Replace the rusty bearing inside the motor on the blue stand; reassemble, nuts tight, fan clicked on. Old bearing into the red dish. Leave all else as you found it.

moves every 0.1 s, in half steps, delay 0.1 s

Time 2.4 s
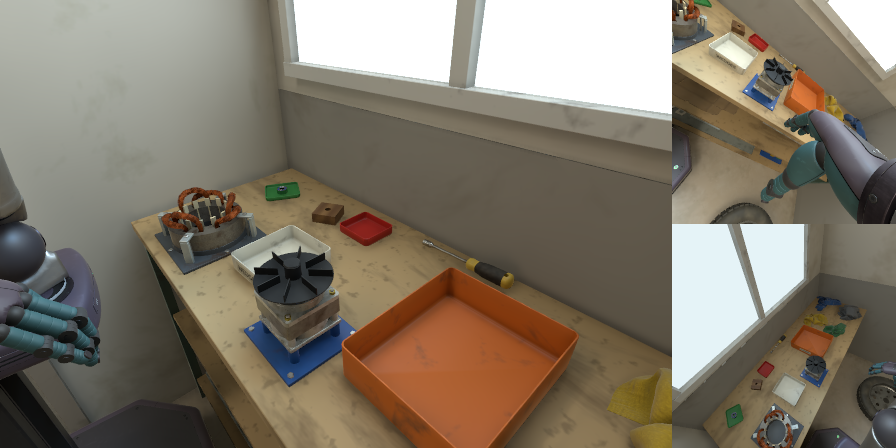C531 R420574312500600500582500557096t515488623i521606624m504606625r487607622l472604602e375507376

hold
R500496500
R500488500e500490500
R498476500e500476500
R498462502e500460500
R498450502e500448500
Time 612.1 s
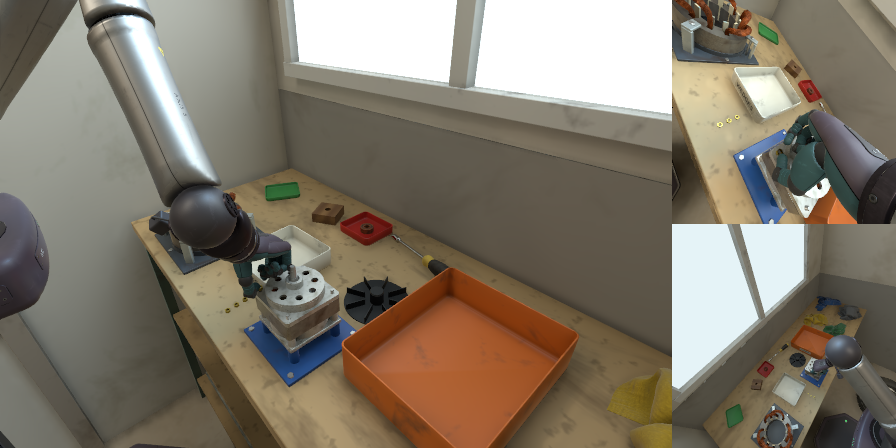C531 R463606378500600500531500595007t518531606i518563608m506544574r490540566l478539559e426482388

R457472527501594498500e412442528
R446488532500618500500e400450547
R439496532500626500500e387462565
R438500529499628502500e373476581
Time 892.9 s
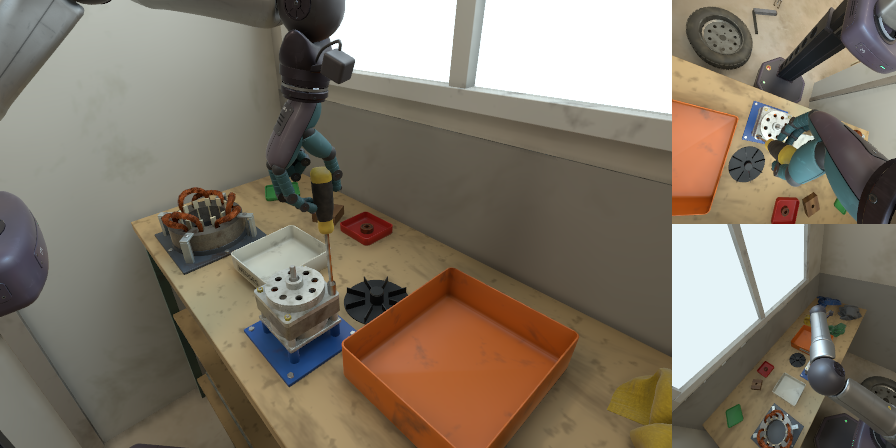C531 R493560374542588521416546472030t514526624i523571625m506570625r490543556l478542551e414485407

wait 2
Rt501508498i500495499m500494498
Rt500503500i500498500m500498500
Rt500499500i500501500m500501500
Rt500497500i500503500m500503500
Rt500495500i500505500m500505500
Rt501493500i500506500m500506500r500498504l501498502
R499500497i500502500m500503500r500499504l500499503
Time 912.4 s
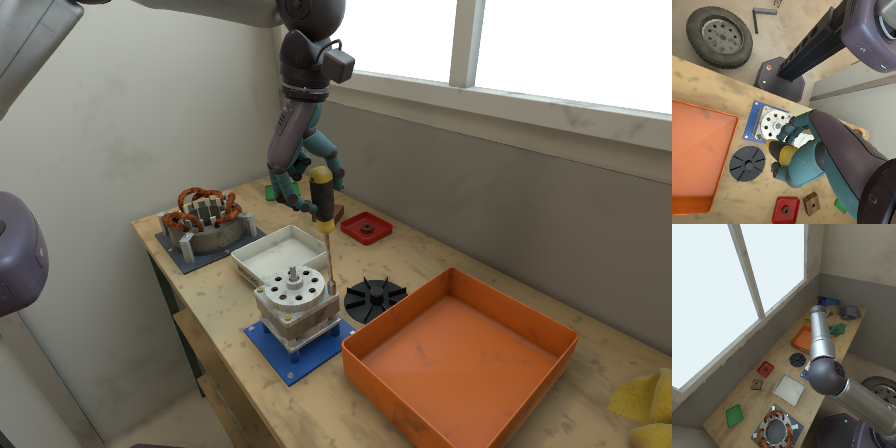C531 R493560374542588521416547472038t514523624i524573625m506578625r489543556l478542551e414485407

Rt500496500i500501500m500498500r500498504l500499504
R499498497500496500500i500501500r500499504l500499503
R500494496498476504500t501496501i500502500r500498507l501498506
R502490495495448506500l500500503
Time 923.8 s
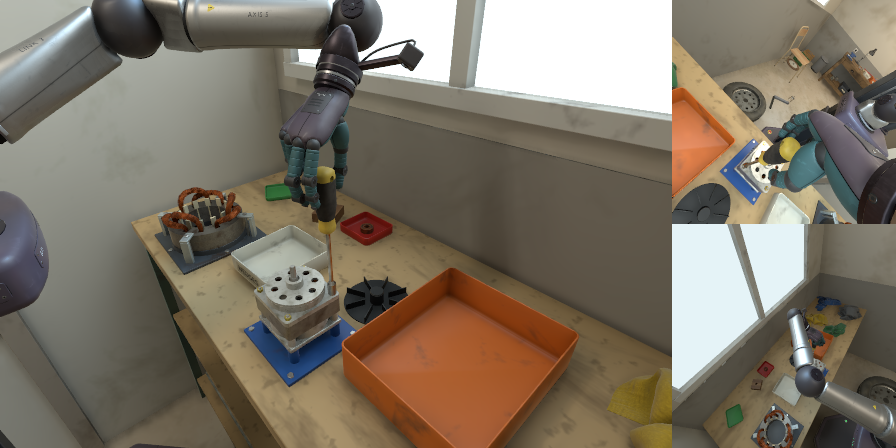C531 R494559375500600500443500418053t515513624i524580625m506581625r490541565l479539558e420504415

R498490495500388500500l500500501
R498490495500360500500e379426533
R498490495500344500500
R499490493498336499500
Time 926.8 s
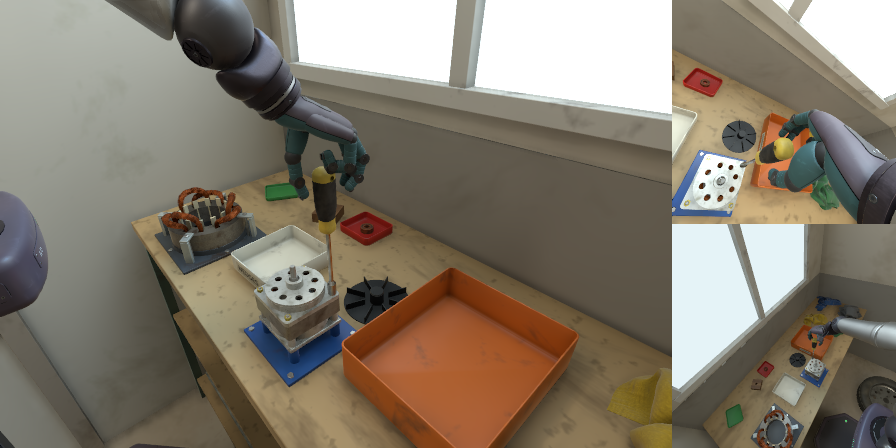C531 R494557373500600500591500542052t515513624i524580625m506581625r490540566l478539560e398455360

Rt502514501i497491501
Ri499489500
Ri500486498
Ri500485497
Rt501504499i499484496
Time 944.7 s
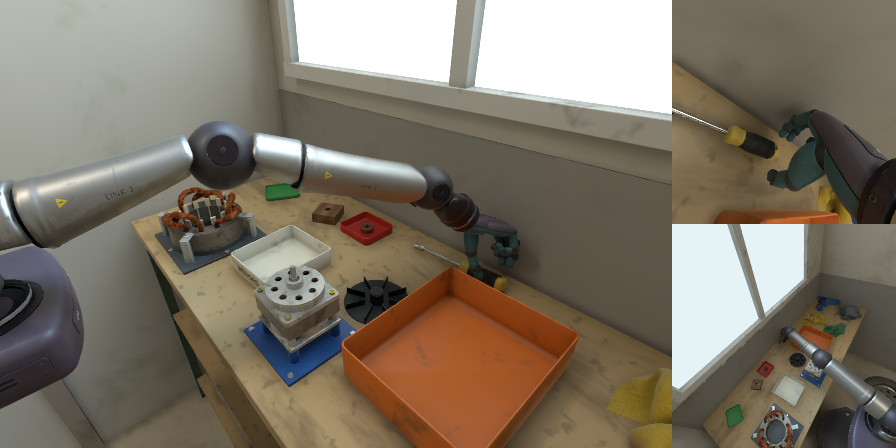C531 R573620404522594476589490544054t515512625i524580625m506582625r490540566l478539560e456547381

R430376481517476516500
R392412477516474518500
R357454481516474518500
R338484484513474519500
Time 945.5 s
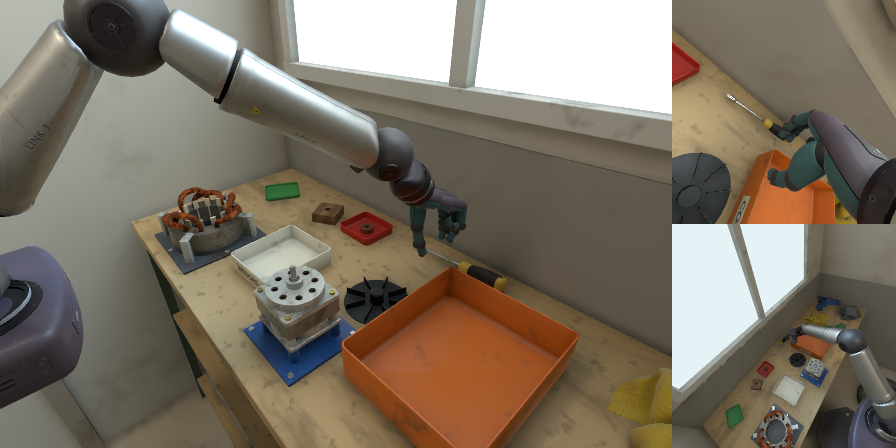C531 R538600398509599494577496564052t515513624i524580625m506580625r490540566l478539560e444503361

R362512485508480517500
R389510489507484514500
R429508492
hold
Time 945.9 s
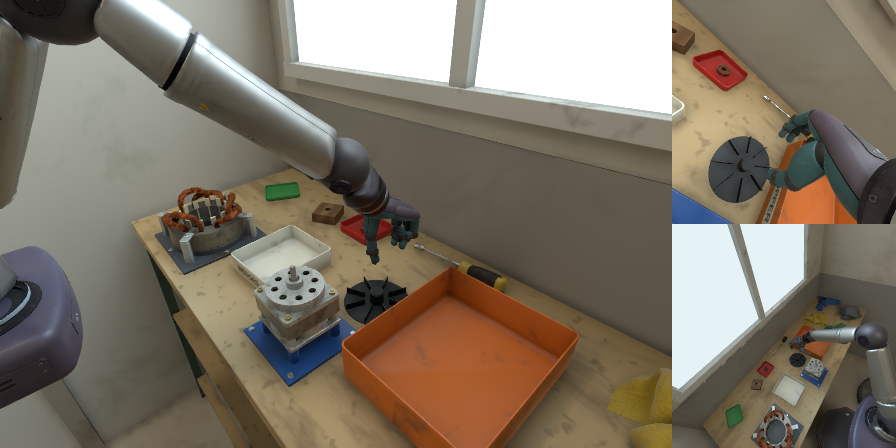C531 R518602397502600499570499571052t515513624i524580625m506580625r490540566l478539560e438494349

R484500497
hold
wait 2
Ri500501500
Rt499498501i499504501m500495498
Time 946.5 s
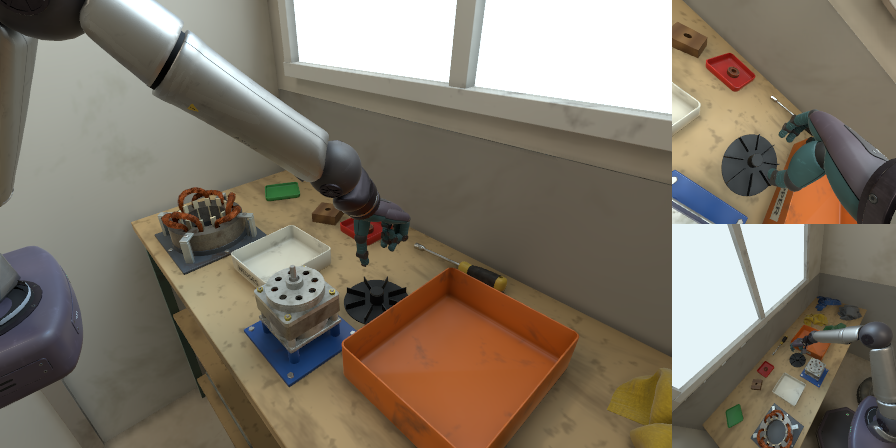C531 R515602396500600500569500572052t515513624i524580625m506580625r490540566l478539560e437493346

Rt500490501i497513501m499479488
Rt499481500i494520500m499466469
Rt500479498i494520498m500470460
Rt500484498i494513497m501484466
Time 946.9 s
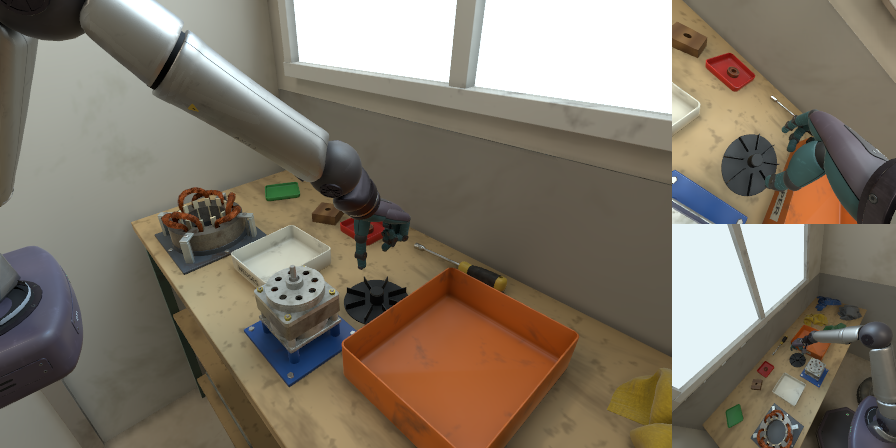C531 R515602396500600500569500572060t515499625i519597626m505552604r490540566l478539560e437493346

Ri498505498
Ri498502499m501498492
Rm500500495
Rm500501496
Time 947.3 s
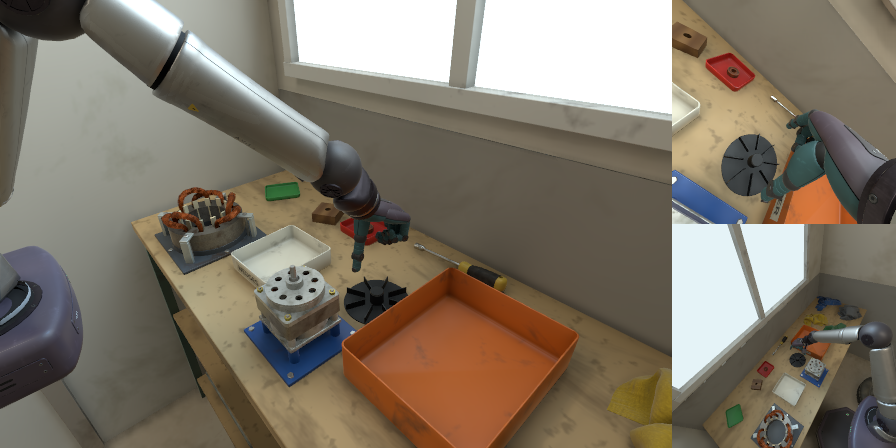C531 R515602396500600500569500572071t515488623i515606624m506542577r490540566l478539560e437493346

hold
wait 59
R498510499t500510502i500490502
R498520499500502500500t500517502i500483502
R498530499500504500500t500515501i500484501
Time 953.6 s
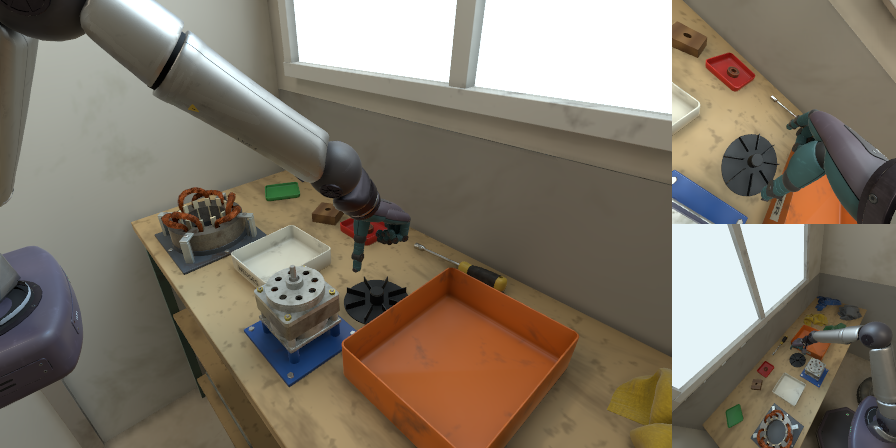C531 R515603396500600500569500572064t515493624i515600625m506543574r490540566l478539560e437493346

R498532499t500511500i500488500
R498534499500506500500t500509499i500489500
R498534499t500512500i500488500
R498534499500506500500t500512500i500494500
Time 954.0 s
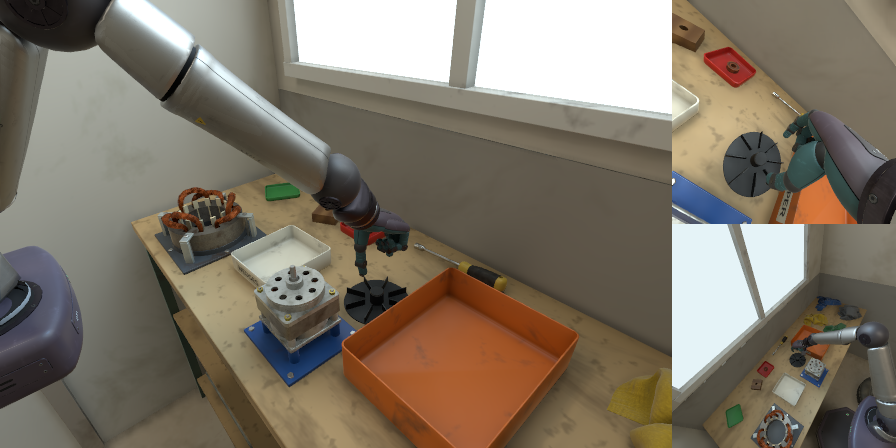C531 R515608396500600500571500571039t515509624i515582625m506543574r490540566l478539560e440495346

R500534500t500510499i501491499m500500499r500500499l501500499
R498534499502504501500t500501500i500497500m500500501r499500500l501500500
R498534499500504500500t500499500i500497500m500500501
R498534499500504500500t501515497i501484497m500500498r500500499l500500499
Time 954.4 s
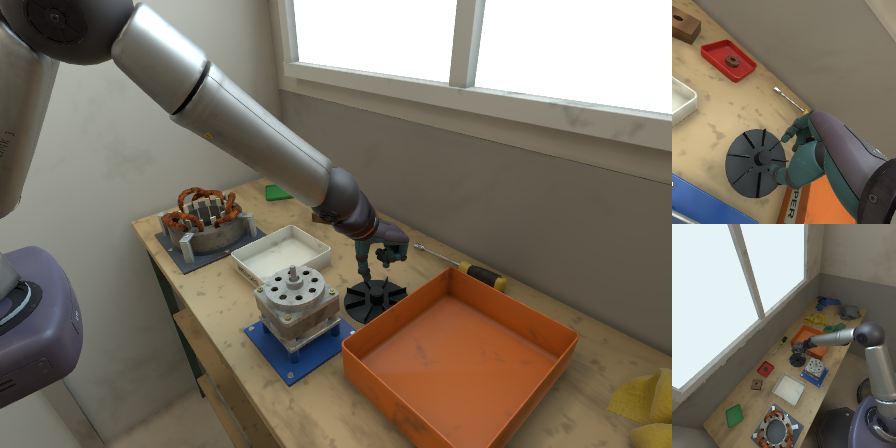C531 R515613396500600500573500569026t515518624i515574625m506543574r490540566l479539559e443498346

R497532501500504500500t500501500i500499500m500500499r501500500l500500501
R497524501500504500500i500504500m500501500
Rm500500502r500500501l500500501
Rm500500501
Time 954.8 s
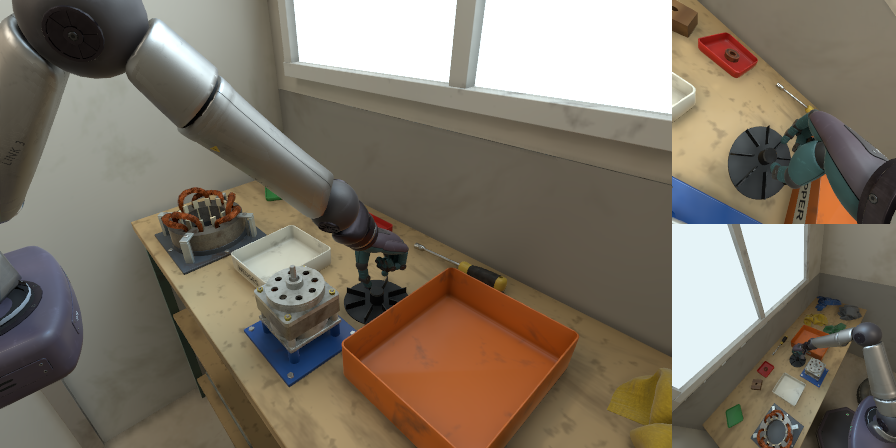C531 R515618397500600500574500567023t515520624i515573625m506544574r491540566l479539560e445501345

Rt500499500
hold
hold
R500516500
R500532500
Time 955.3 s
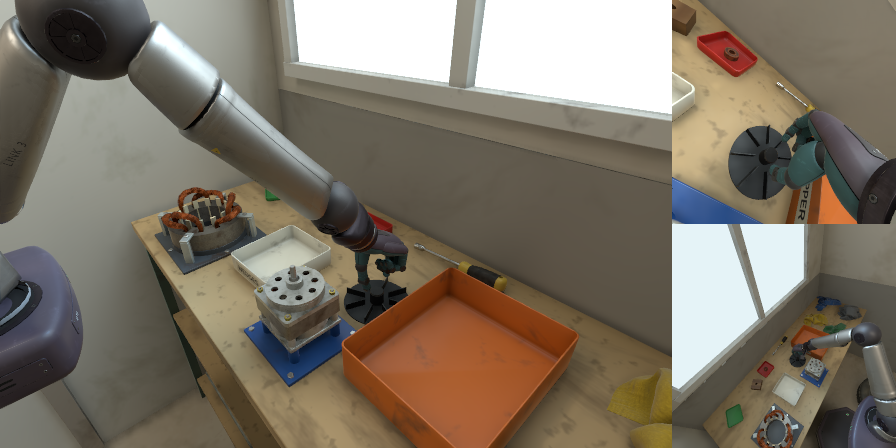C531 R515619397500600500574500567026t515519624i515575625m506544574r490540566l479539560e446501345

R500540500
R500538500
R500532500
R498528499
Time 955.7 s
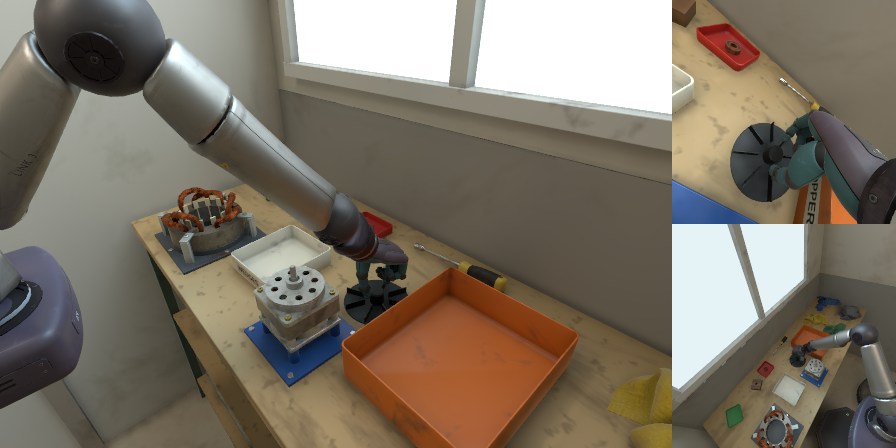C531 R515624397500600500574500567026t515519624i515575625m506544574r490540566l479539560e448505344

R498520499
hold
hold
hold
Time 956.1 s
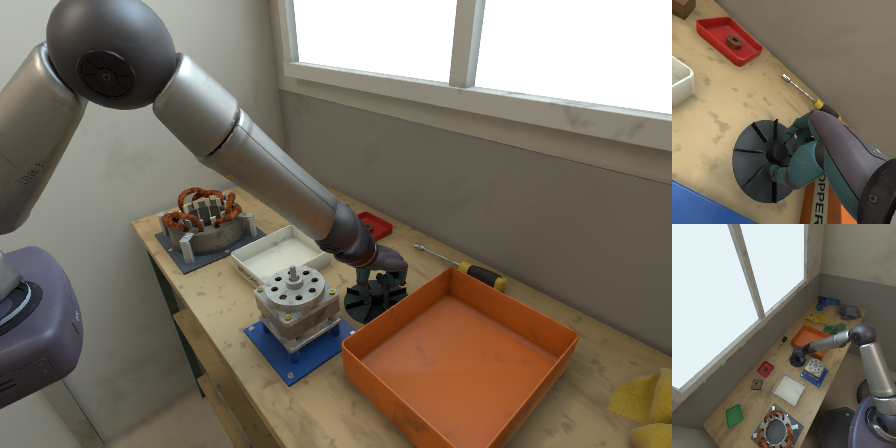C531 R515627397500600500574500567026t515519624i515575625m506544574r490540566l479539560e451508343

hold
Rt500505500i500496500
hold
Rt500505500
Rt500504500i500497500
Rt500503500i500497500
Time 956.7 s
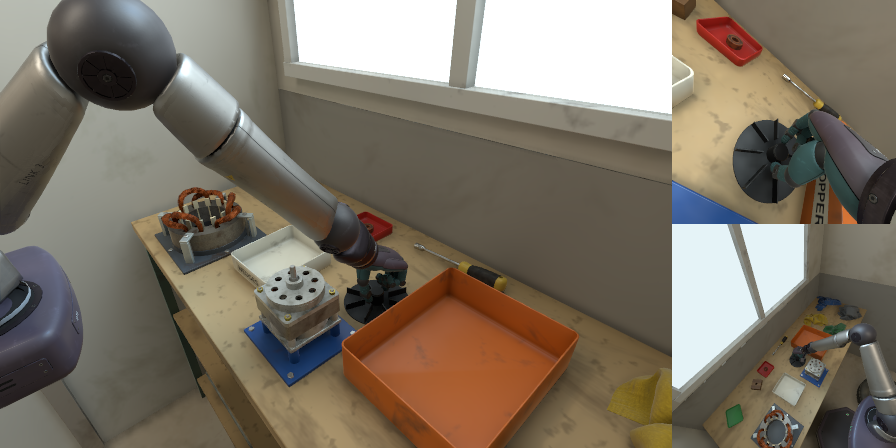C531 R515628397500600500574500567019t515523624i515572625m506543574r490540566l479539560e451508343

Rt500503500
Rt500504500i500497500
Ri500497500
Rt500504500
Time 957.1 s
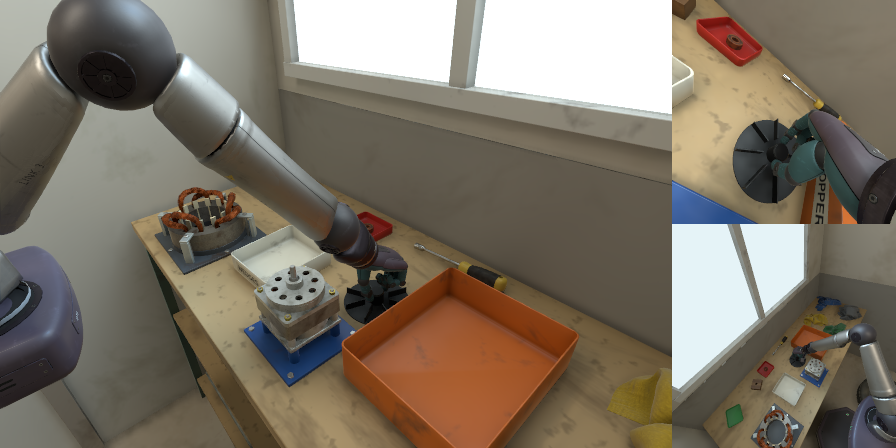C531 R515628397500600500574500567015t515527624i516569625m506543574r490540566l479539560e451508343

Rt500504500i500497500
Rt500503499
Rt501510497i501489497m500500498r500500498l500500498
Rt501518494i502482494m500500497r500500497l501500497
Rt502521493i503479493m500500497
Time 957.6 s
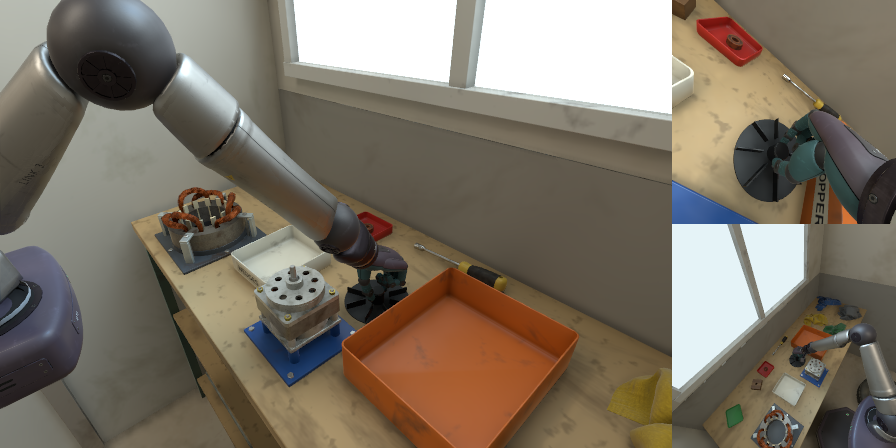C531 R515628397500600500574500567010t515530624i516566625m506543573r490540565l479539559e451508343

Rt502521492m500500497r500500497l501501497
Rt502521493m500500497r500500497
Rm500500497l500500498
Ri502479493m500500497r500500497l500500498
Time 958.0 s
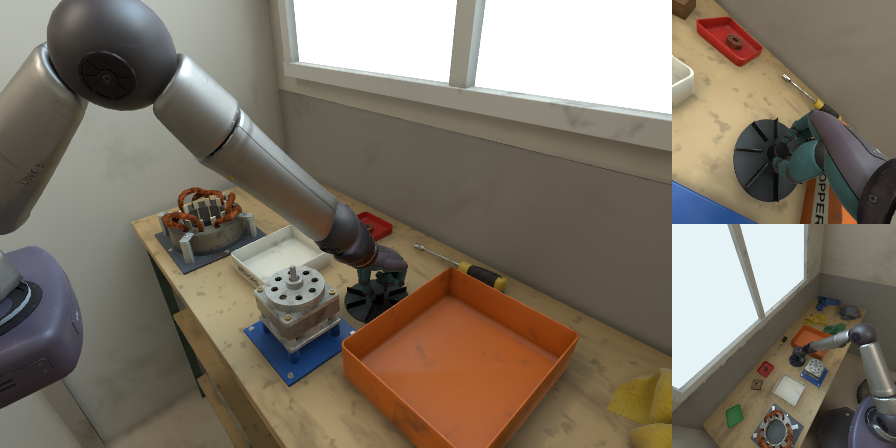C531 R515628397500600500574500567009t515531624i516566625m506544569r490540561l479540556e451508343

hold
Rm500500497r500501497l500501498
hold
R498484499m500500497r500501498l500501498
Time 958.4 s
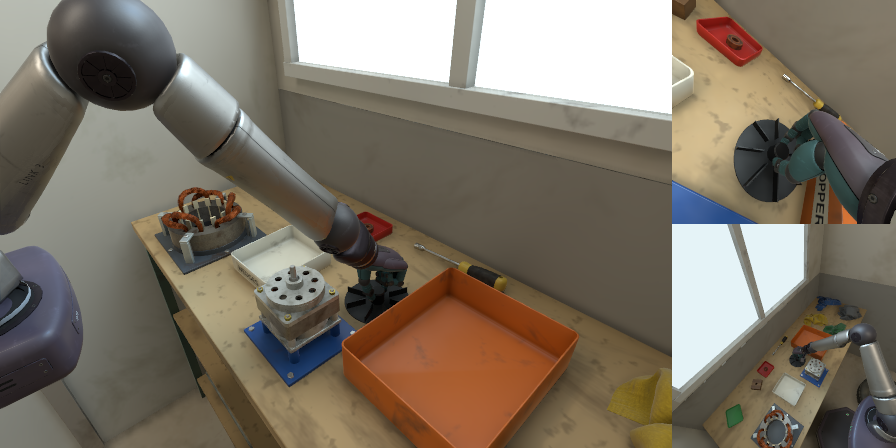C531 R515628397500600500574500567009t515531624i515566625m506544566r490541558l479540553e451508343

R498458499
R498420499
R498382499m500501499r499501499l500501499e432422537
R499354497e415410542
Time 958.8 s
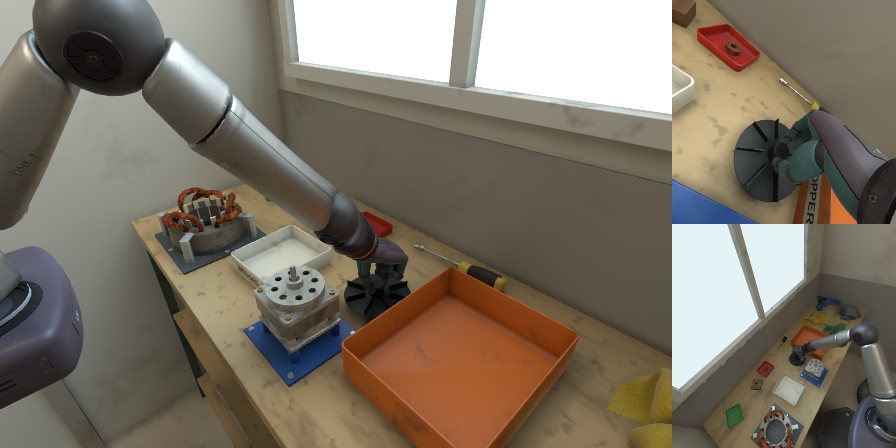C531 R515621397500600500574500567009t515531624i515566625m506544564r491541557l478541552e448505344

R498336499e405410545
R485332493e397412532
R466336482e390416514
R435360464e382418493
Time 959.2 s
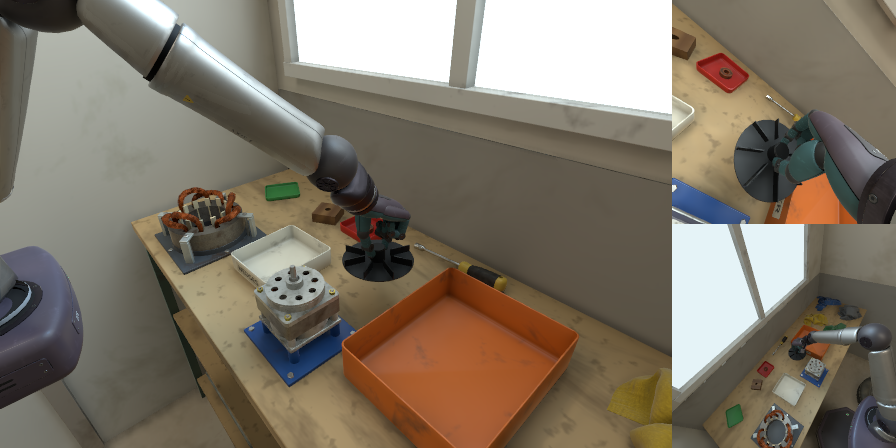C531 R514598396500600500574500567009t515531624i515566625m506545563r490542556l478542551e435491350

R402396444
R376434430
R360466421
R356486421
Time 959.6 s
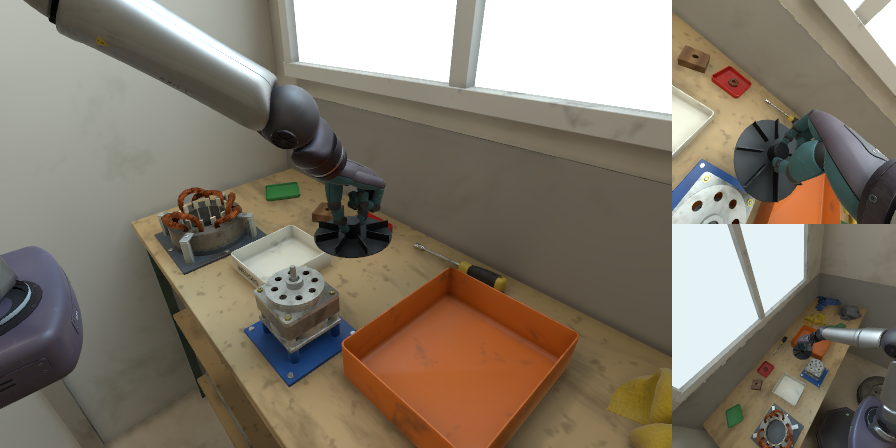C531 R501582389500600500574500567009t515531624i515566625m506545563r490542556l478542551e417479347

R361498424
R388512438499498502500
R426526460
R462532478
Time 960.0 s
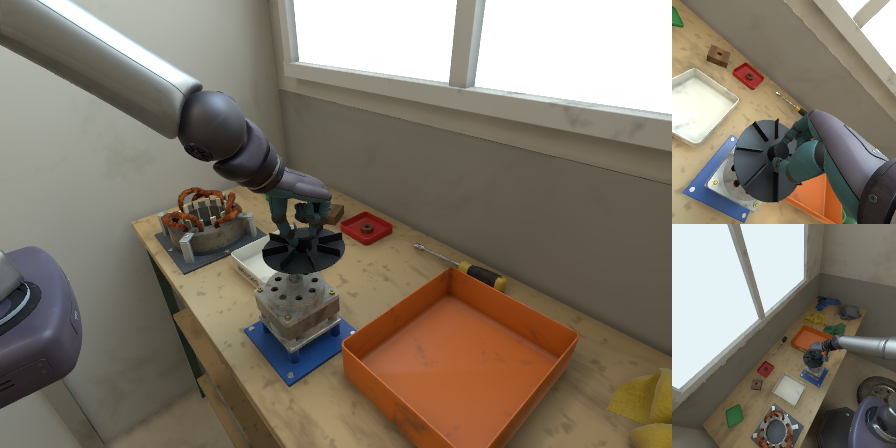C531 R481581378500600500574500567009t515531624i515566625m506545563r490542556l478542551e399472341

R484526491
hold
hold
hold
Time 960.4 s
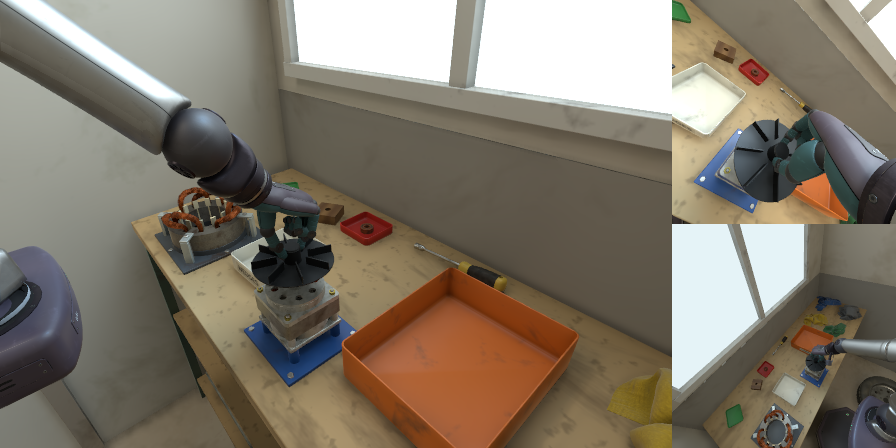C531 R478585376500600500574500567009t515531624i515566625m506545563r490542556l478542551e399472340

hold
hold
hold
R500500500
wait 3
Rt501520493i504479493r500501499
hold
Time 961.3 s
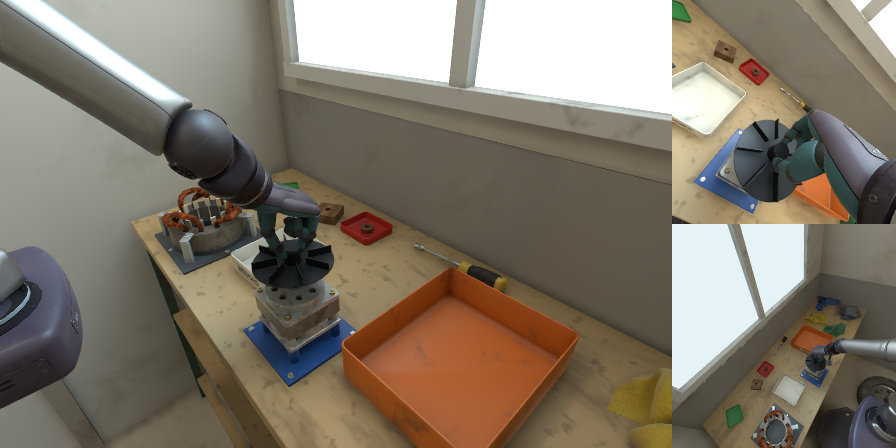C531 R478585376499600500574500567009t515531624i515566625m506545563r490542556l478542551e399472340

hold
R499500497
R495504496503500499500
R494506495
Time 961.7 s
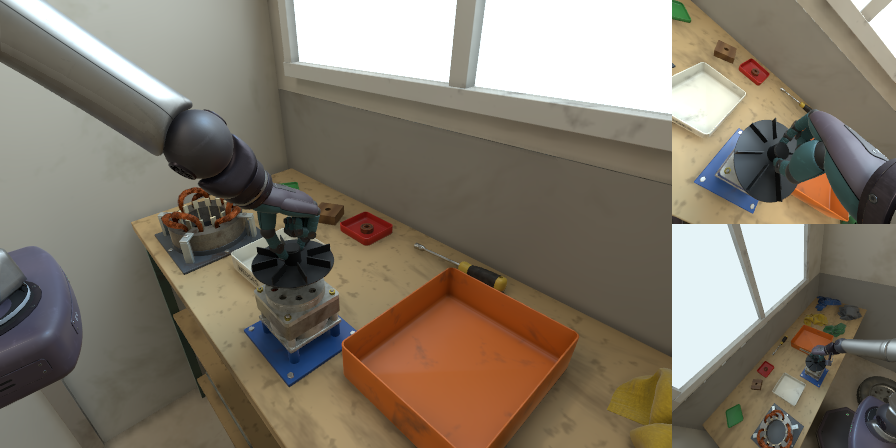C531 R478586376500600500574500567009t514531624i517566625m506545563r490543556l478542551e399472340

R494508495
R495508496
R497508497
R498508499
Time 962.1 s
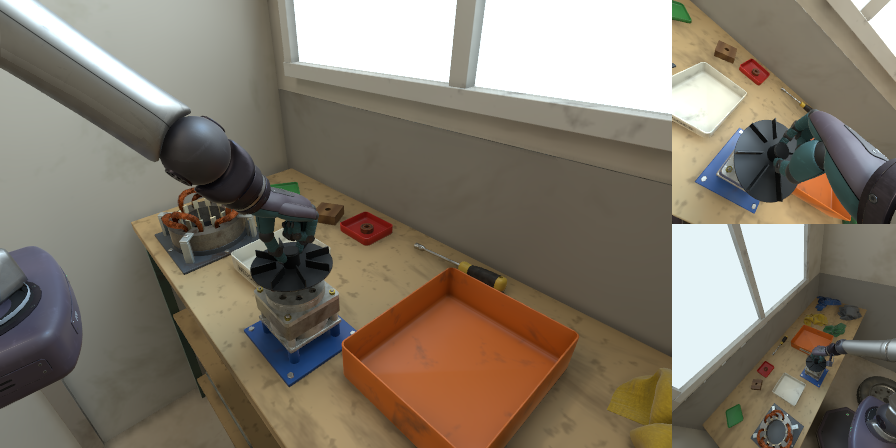C531 R478587376500600501574499567009t514531624i517566625m506545563r490543556l478542551e400473339

R498508499t504520493
R498510499
R499512497
R499514497
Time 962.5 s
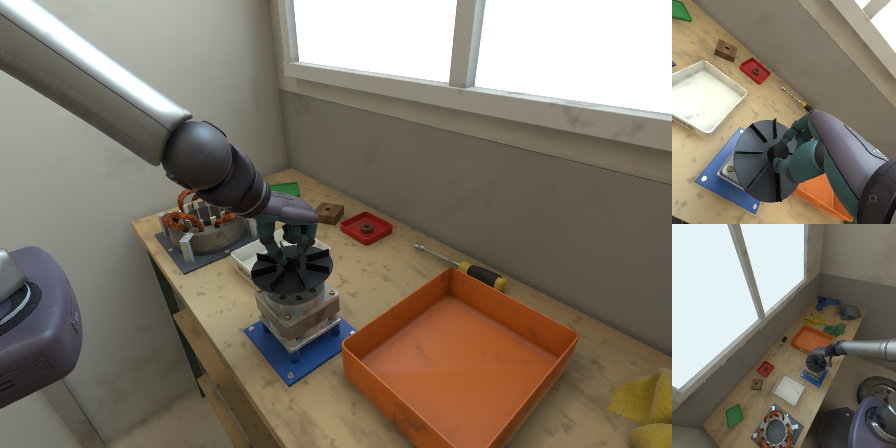C531 R477588376500600501574499567009t514531624i517566625m506545563r490543556l478542551e401473338

R499516497
R498514499
hold
hold
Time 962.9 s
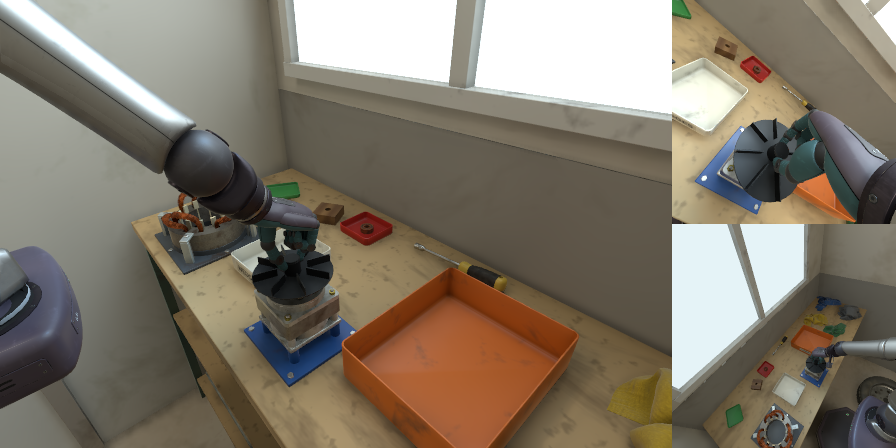C531 R478591376500600501574499567009t515531624i517566625m506545563r490543556l478542551e403474337

hold
hold
hold
Rt504524491i502476491
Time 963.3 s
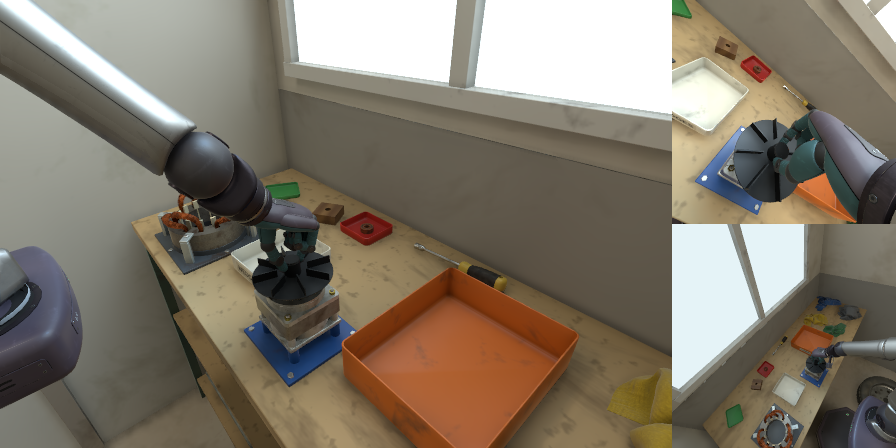C531 R478591376500600501574499567009t515531624i517566625m506545563r490543556l478542551e404474337

R498502499t505529488i504471488
R498508499t505530487i505470487
R499512497t504531487i506469487
R499514497
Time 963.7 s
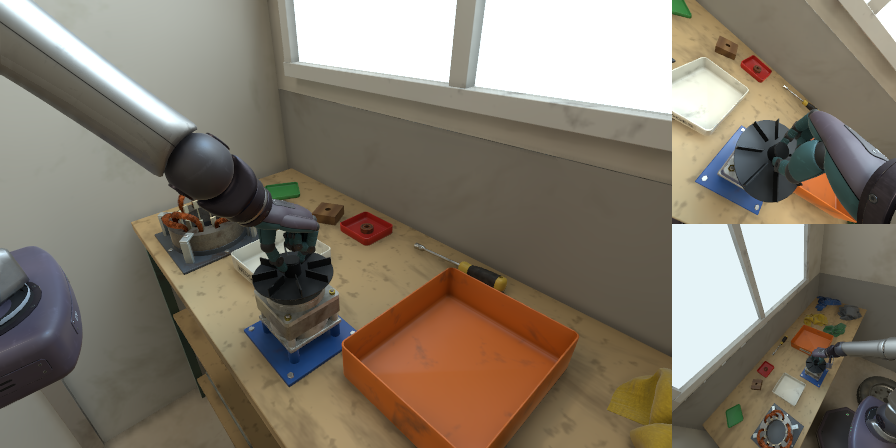C531 R477592376500600501574499567009t516532624i515566625m506545563r490543556l478542551e404474337

R498514499
R498514499
R498518499
R498522499
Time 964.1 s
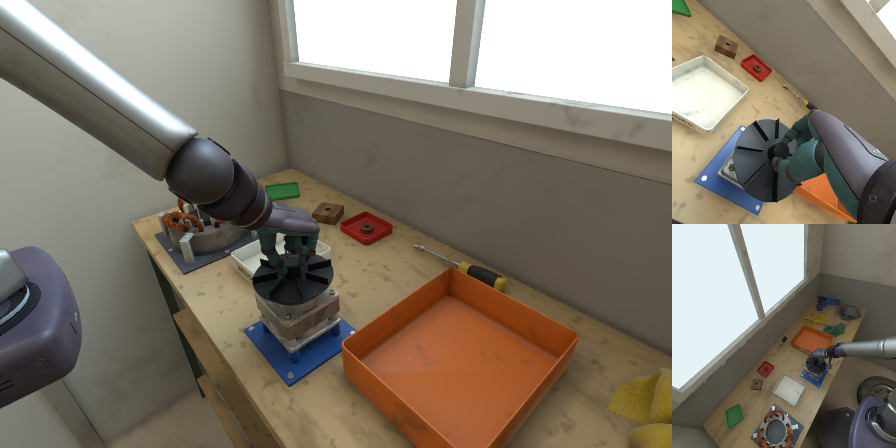C531 R478593376500600501574499567009t516531624i515565625m506545563r490543556l478542551e406474336

R498526499
R498528499
R502500501500500500500
R500496500
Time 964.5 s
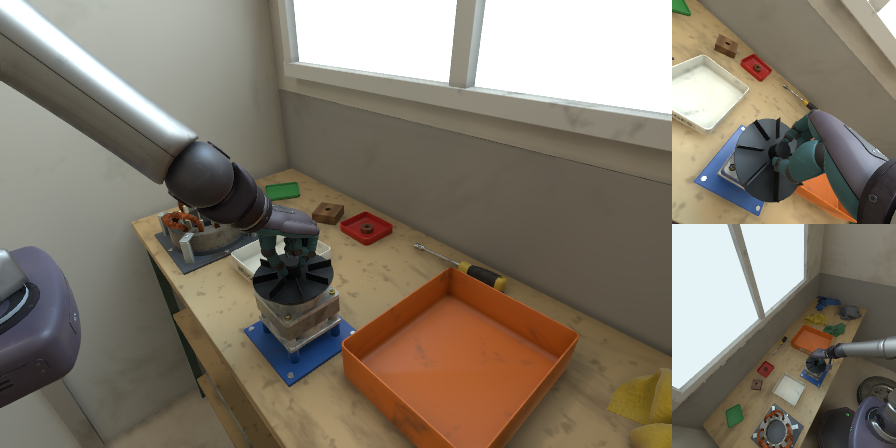C531 R478594376501600501574499567009t516532624i515565625m506545563r490543556l478542551e407475335

hold
Rt503532486
hold
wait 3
R498500499t504537482i507465483
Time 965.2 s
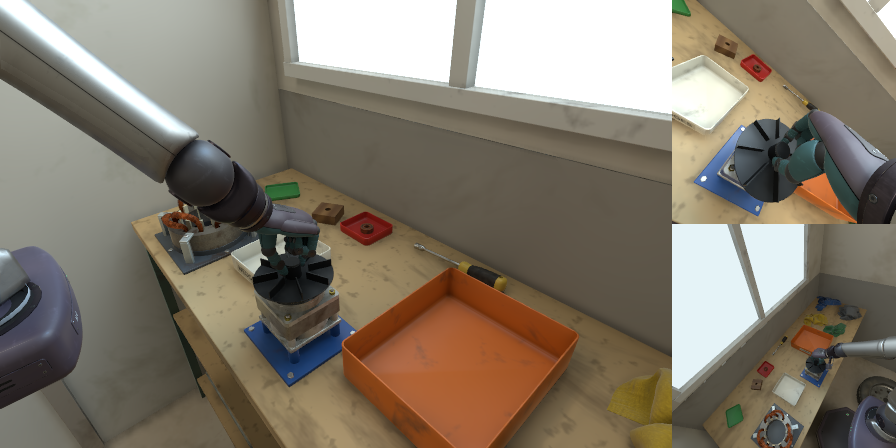C531 R478593376501600501574499567009t516531624i515565625m506545563r490543556l478542551e406474335

R498504499t506545474i509457475
R498508499501500503500t506546473i510456474
R498512499t506547472i510455473
R498516499i510454472
R498518499500500500500t506545473
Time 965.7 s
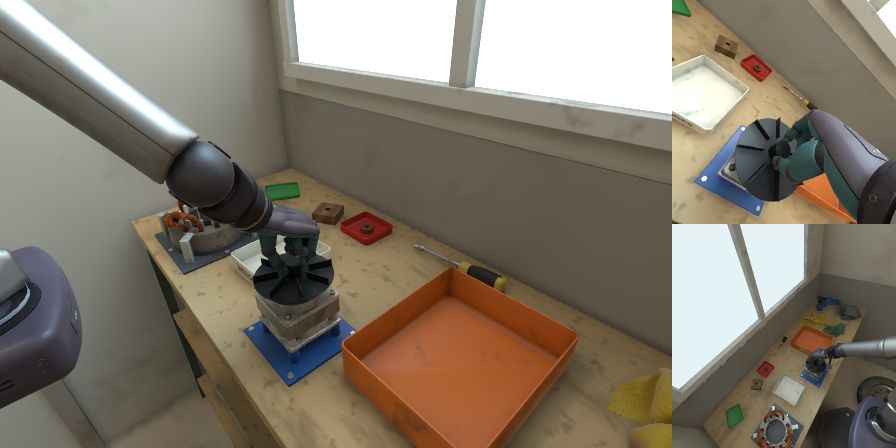C531 R478594376500600502574499567008t516533623i515567625m506545563r490543556l478542551e406475335

R498522499t506544474
R500526500t506544473i510453473
R500528500
R499532502
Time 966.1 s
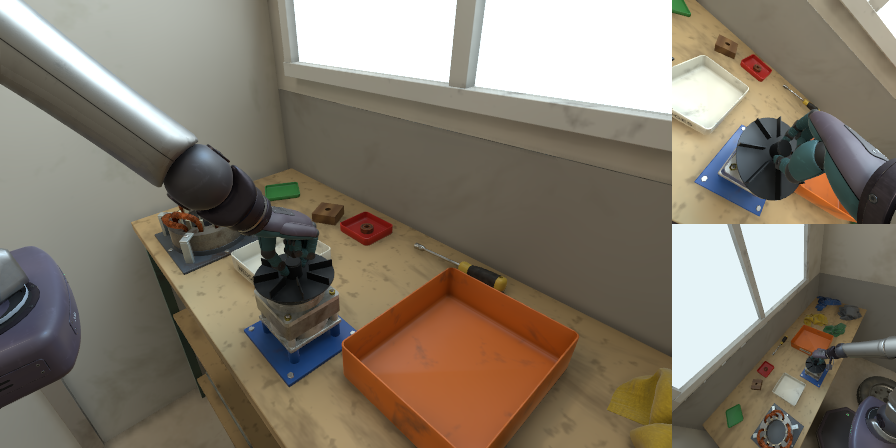C531 R477594376501600502574498567007t516535623i515568624m506545563r490543556l478542551e407475334

R501536503
R501538503
R501536503
R501536503
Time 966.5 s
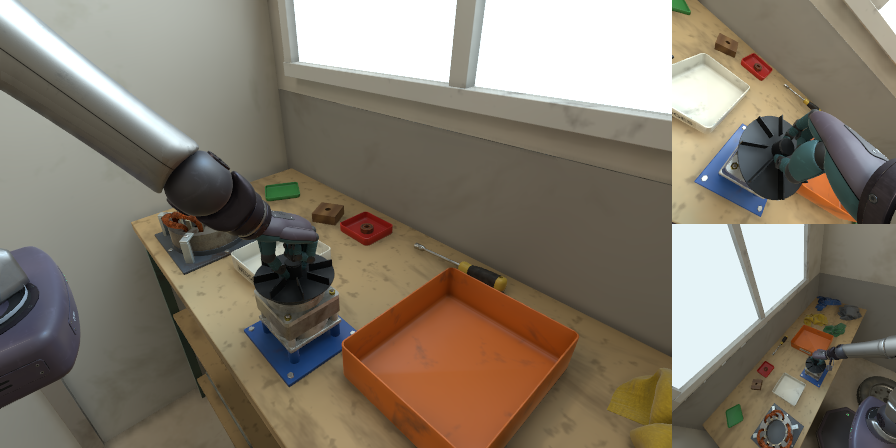C531 R477596376501600502574498567006t516536622i515569624m506545563r490543556l478542551e409476332

R504502502499500502500
hold
hold
hold
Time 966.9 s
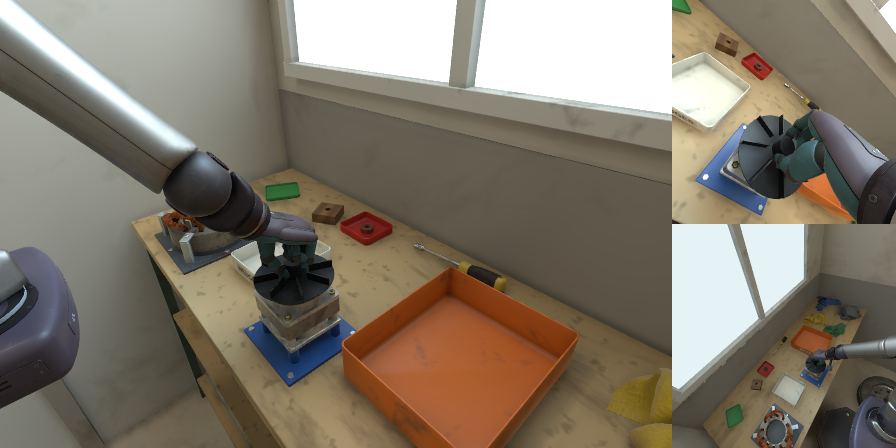C531 R477596375501600502574498567006t515537622i515570624m506545563r490543556l478542551e409476333

hold
hold
R503502503499500502500
R503500503
hold
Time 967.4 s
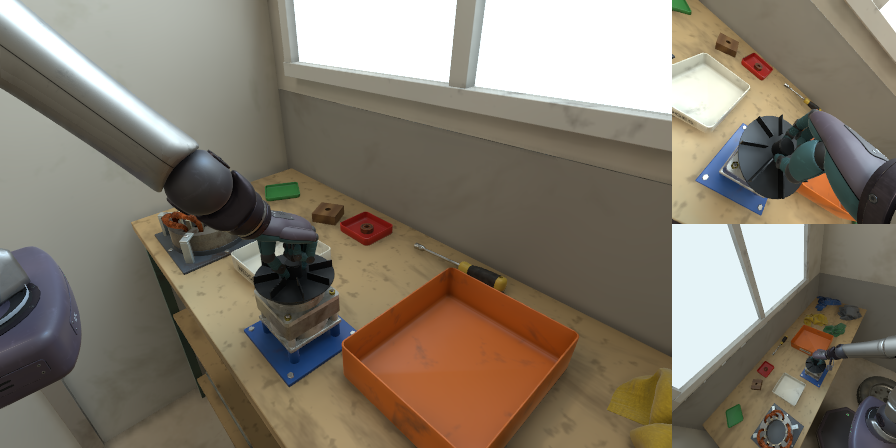C531 R477596375500600502574498567006t515537622i515570624m506545563r490543556l478542551e408476333

R503498503
R503496503
R503494503
R503492503
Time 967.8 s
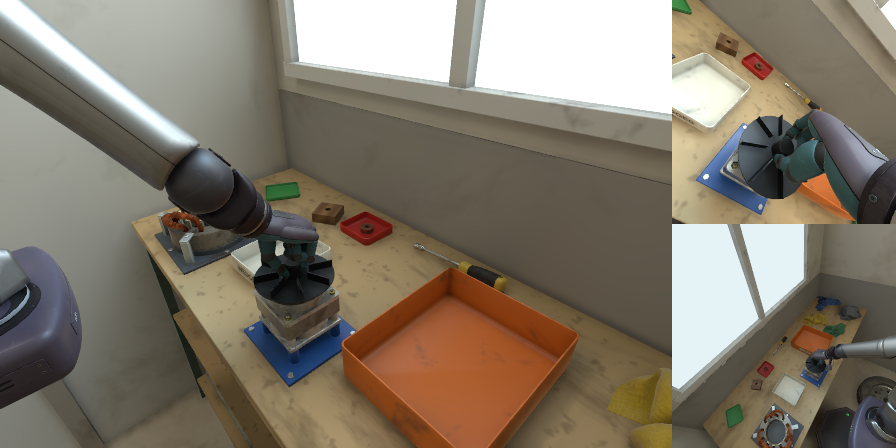C531 R477595375500600502574499567006t515536622i515570624m506545563r490543556l478542551e408475334

R503490503
hold
R503488503
R503486503
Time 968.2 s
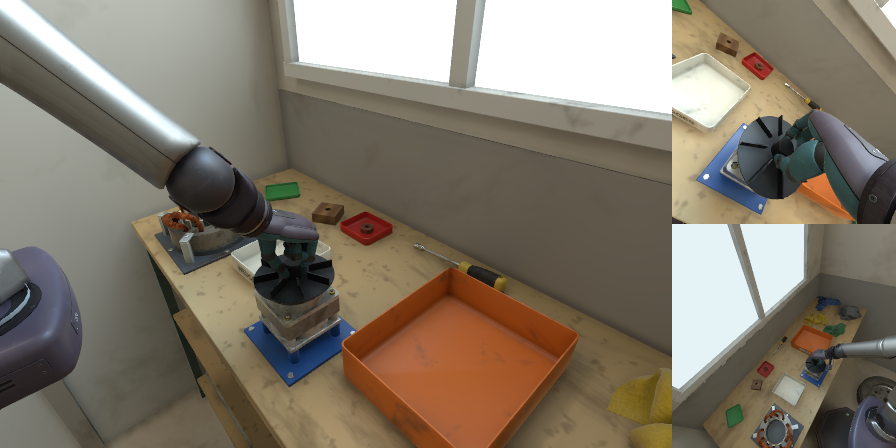C531 R477595375500600501574499567006t515536622i515570624m506545563r490543556l478542551e407475335

R498498499500500500500
R500500500
hold
R501498503
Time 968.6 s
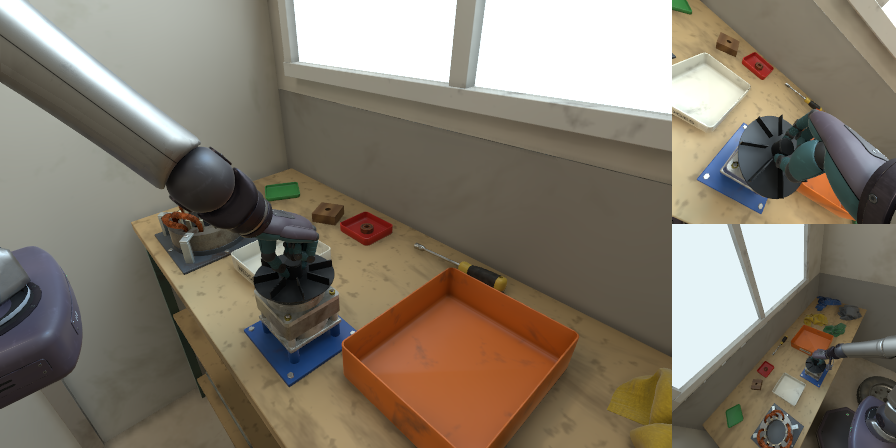C531 R477595375499600501574500567006t515537622i515570624m506545563r490543556l478542551e407475335

hold
hold
R500498500
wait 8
R498500499t504529486i506465487
Rt501507498i501491499
Rt500499500i500502500
R498500499t500498500i499504500
Rt500492500i500507500m500500501r500500501l500500501
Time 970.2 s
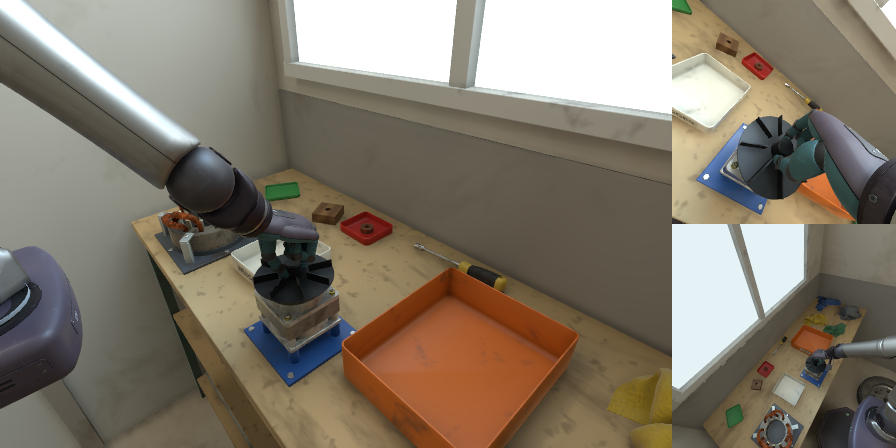C531 R477595375500600501574499567009t515534623i515571625m506545563r490543556l478542551e407475335

Rt500479501i500514501m500499505r500499504l501498503
Ri501511501m500500506l501497504
Rt500488501i501503501m500500506r500498506l500499504
Ri500495500m500500506r500500504l500499502
